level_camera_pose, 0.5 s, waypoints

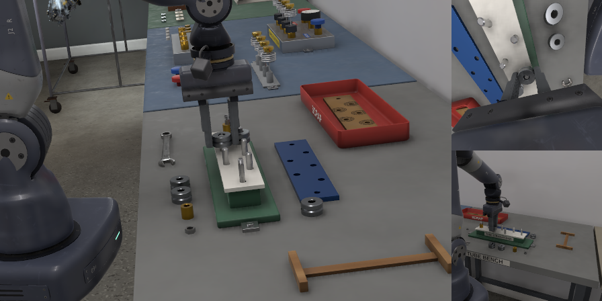R -42 386 1149, 0 100 0, -100 0 -9, 31. Base. Camera 454, -3 34 94, 100 9 0
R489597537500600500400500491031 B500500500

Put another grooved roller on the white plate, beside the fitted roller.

R489599537501600500400501491046 B500499500
